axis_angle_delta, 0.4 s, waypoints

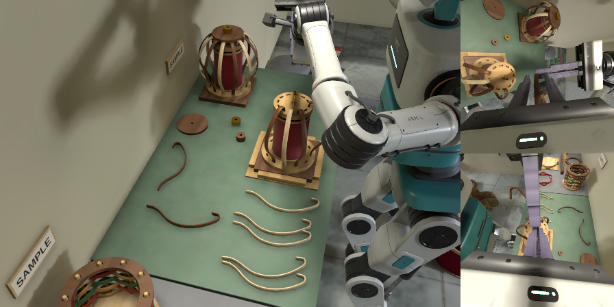R 382 -69 328, 0 70 -71, 99 -10 -11, 5. L 377 -39 347, 5 -71 -71, 0 -71 71, 38. Base. Camera 412 1019 958, 10 -73 -68, -99 -13 -1

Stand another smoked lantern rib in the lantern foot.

right position: 0.0 0.0 0.0; rotation: -0.34 0.64 -0.69 0.1; gripper: 0.0
left position: 0.0 0.1 -0.1; rotation: -0.94 -0.13 0.33 0.8
base: 0.0 0.0 0.0
